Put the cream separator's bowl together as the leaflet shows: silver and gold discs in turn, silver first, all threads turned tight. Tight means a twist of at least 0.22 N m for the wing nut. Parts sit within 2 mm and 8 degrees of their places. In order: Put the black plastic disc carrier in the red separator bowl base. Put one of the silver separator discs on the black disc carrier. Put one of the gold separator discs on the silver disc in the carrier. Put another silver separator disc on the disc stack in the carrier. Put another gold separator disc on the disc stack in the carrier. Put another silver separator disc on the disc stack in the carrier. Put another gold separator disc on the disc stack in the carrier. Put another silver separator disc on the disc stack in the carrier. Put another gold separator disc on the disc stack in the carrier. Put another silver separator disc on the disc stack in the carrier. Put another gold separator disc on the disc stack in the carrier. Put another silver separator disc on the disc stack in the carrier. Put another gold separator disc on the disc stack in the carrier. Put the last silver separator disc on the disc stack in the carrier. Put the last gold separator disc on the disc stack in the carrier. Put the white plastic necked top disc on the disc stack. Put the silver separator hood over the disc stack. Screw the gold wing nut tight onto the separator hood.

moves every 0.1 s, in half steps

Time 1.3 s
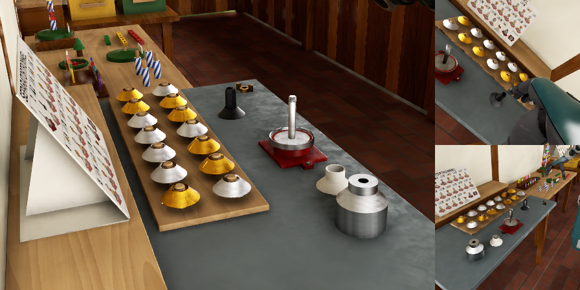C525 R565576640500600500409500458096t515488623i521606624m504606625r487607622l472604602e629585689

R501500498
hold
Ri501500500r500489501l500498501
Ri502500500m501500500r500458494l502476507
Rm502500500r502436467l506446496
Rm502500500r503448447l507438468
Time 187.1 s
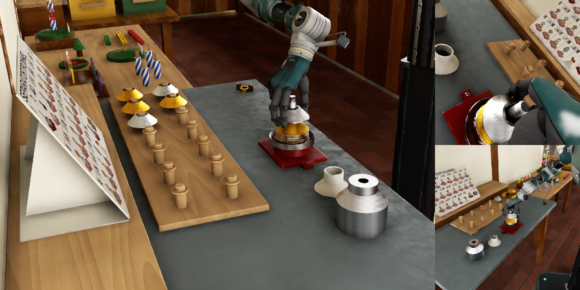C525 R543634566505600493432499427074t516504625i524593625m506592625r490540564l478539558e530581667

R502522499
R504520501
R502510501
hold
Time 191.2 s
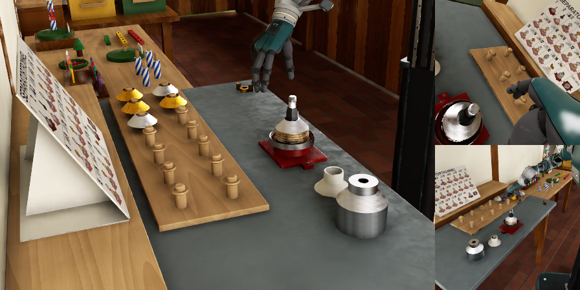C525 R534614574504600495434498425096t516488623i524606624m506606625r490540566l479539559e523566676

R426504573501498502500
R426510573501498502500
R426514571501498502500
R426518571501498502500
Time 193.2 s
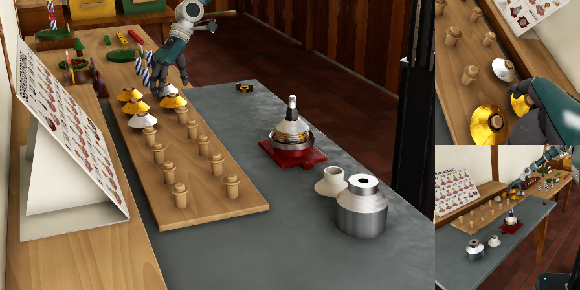C525 R465639637498600497440497420096t516488623i524606624m506606625r490540566l479539559e527537699

hold
hold
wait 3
R505496494
hold
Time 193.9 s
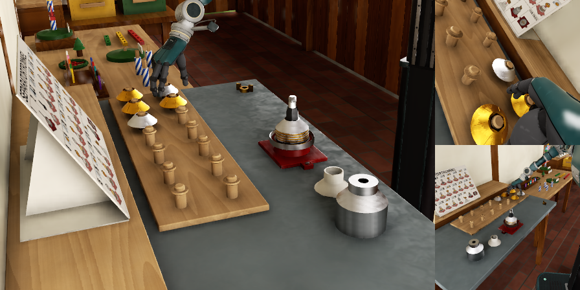C525 R465639637498600497440497420096t516488623i524606624m506606625r490540566l479539559e527537699

hold
hold
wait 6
R505528496t499507501i500492501m500495500
R505556496
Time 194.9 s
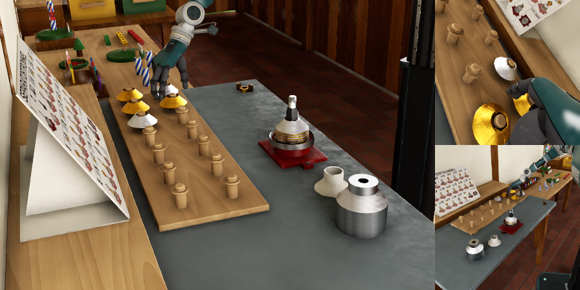C525 R465643637498600497440497420096t515491624i524601625m506603625r490540566l479539559e527539699

R505560496m500495500
R503542497t500504501m500499500
R503520497t500501500m500497500
R504506499
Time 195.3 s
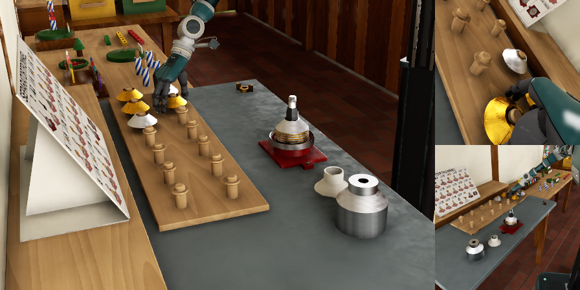C525 R465651636498600497440497420088t515496624i524598625m506600625r490540566l479539559e527548697

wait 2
Rt500504500i500496500m500497500
Rt500506500i500494500m500495500
R503496497t500506500i500494500m500495500
Rt500505500i500495500m501495500
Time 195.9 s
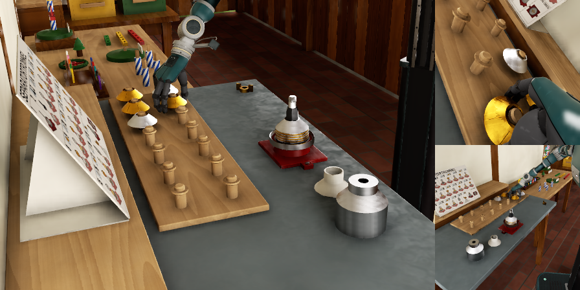C525 R465651637498600497440497420077t515501624i524593625m506594625r490540566l479539559e527548697

Ri500498500m501499500
Rt500503500i500498500m500499500r500500499l500500499
Rt500504500i500498500m500499500
Rr500500498l500500498
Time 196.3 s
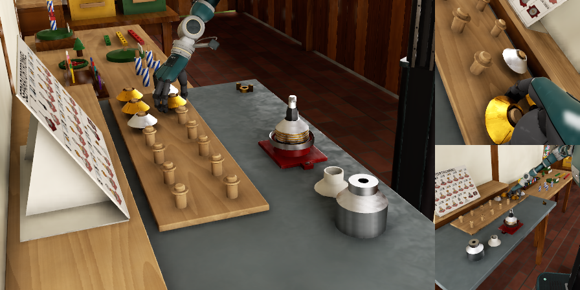C525 R465651636498600497440497420073t515504624i524591625m506592625r490540565l479539559e527548697

Ri499497500
hold
Rt501502500
Ri500498500
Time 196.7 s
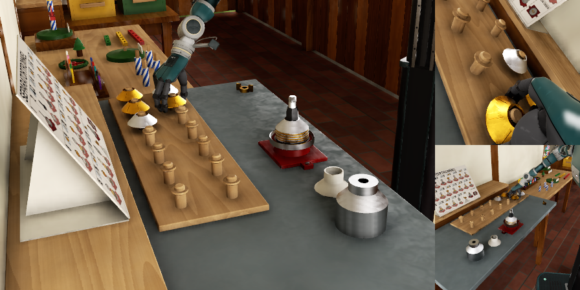C525 R465651636498600497440497420072t515504624i523590625m506592625r491540564l479539557e527548697

R504494499
R504482499500502500500t500502500l500500501
R503466497
R505438494500502500500r500500501
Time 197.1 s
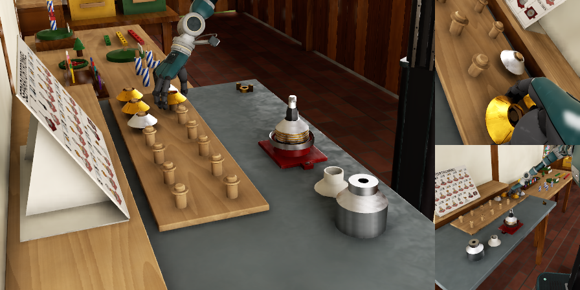C525 R465648637498600497439497421072t515504624i524590625m506591625r491540564l479539558e527545697

R512416490499502498500
R526422477499502498500
R543442462499502498500
R550458451499504498500
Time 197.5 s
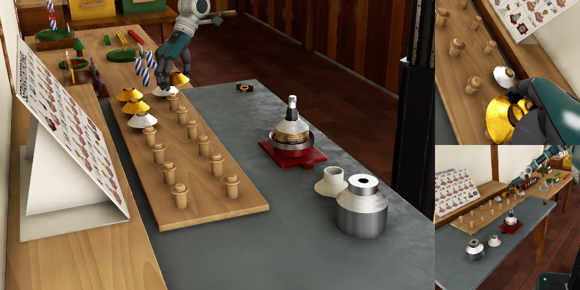C525 R470632633499600497438497422072t515504624i524590625m506591625r491540565l479539558e528532701

R557470447t499501501
R565480445
R569482439498502499500
R576478433498504499500t501503500
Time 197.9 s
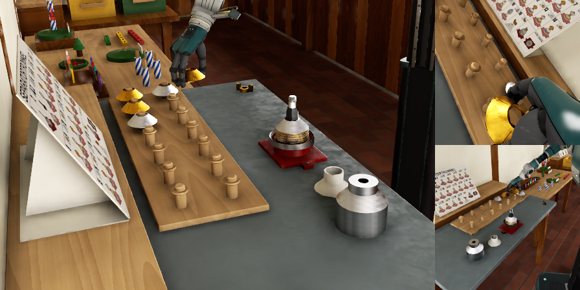C525 R482627621500600497437497423073t514503625i524590625m506591625r491540565l479539558e528530701

R580476427t501504500
R582478427499504498500i500498501r499500499l500500499
R580480427499504498500m500499500
R580478427498504499500
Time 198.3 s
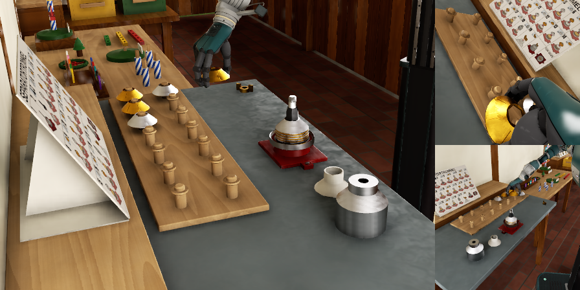C525 R497623607500600496435498424072t515504624i524591625m506591625r490540564l479539558e527535699

R580476427t500502500
R580476427499502498500
R580478427499502498500e486564454
R580480427499504498500
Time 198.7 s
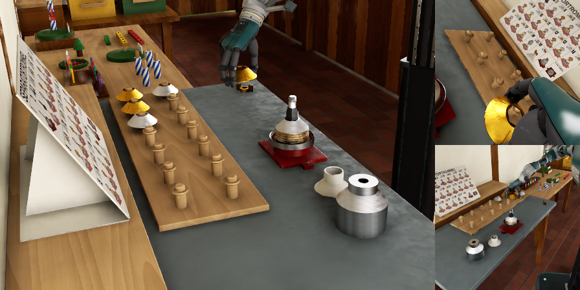C525 R516617590501600495433497426072t515504624i524590626m506591625r490540564l478539557e524549692

R582482427
R582486427500502500500
R580490427500502500500
R578494432500502500500
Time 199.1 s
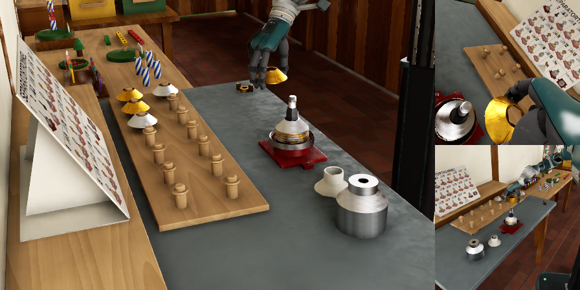C525 R534613574502600495431497427072t515504624i524590626m506591625r490540564l478539557e523567675

R563496445500502500500e506552425
R541496464
R522498483
R511500495
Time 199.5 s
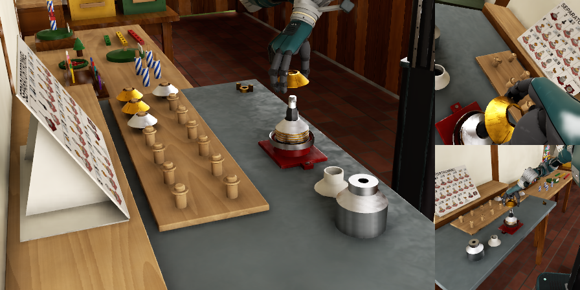C525 R543613566502600495431497428072t515504624i524590626m506591625r490540564l478539557e525576662

hold
hold
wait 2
R502500501
R503502503
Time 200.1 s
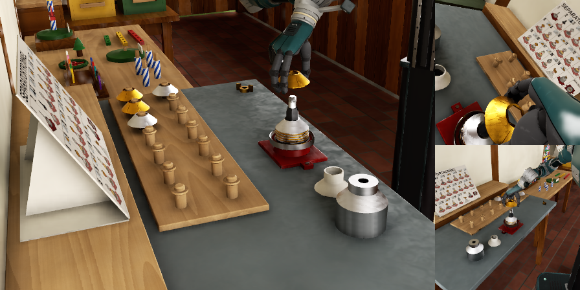C525 R543613566502600495431497428072t515504624i524590626m506591625r490540564l478539557e525576662

hold
hold
R502502499
R504512499
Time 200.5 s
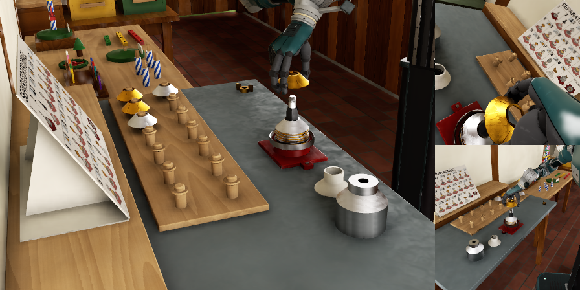C525 R543613566502600495431497428072t515504624i524590626m506591625r490540564l478539557e525576662

R504528499
R506546498502498499500
R504558499502496499500
R504562499
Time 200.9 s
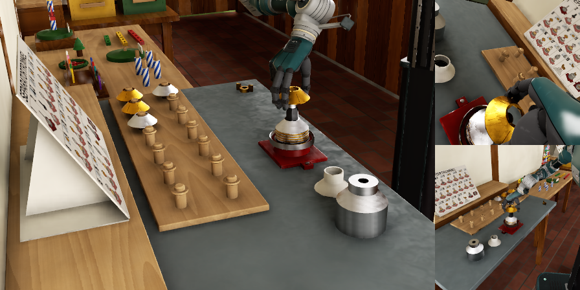C525 R544624565503600496432499427072t515504624i524590626m506591625r490540564l478539557e527579663

R502558499500498500500
R502542501
R504528501
R504520501e501500502
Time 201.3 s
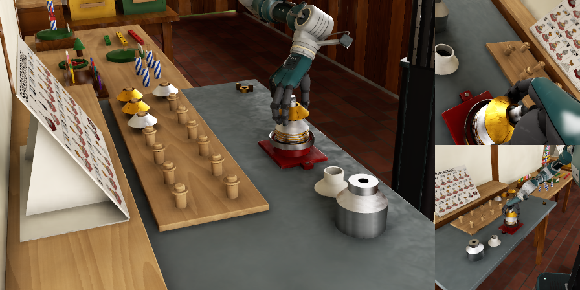C525 R544633565503600496432499426072t515504624i524590626m506591625r490540564l478539557e530581665

R502518499
R500520500
R502522501
R504512501
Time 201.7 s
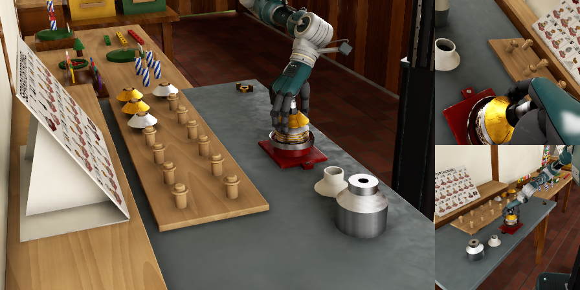C525 R544637565503600496432499427072t515504624i524590626m506591625r490540564l478539557e530582665

hold
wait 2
Rt501502500i500498500
Rt500501500i500499500
Rt500499500i500501500m500501500
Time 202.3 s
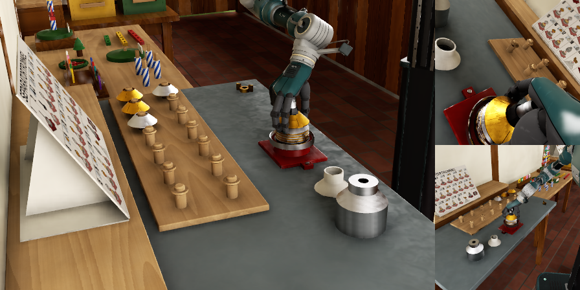C525 R544637565503600496432499427072t515504624i524590625m506591625r490540564l478539557e531582665

Rt500498500i500502500m500502500
Rt500498500i500502500m500503500
Rt500497500i500503500m500503500
Rt500494500i500505500m500506500
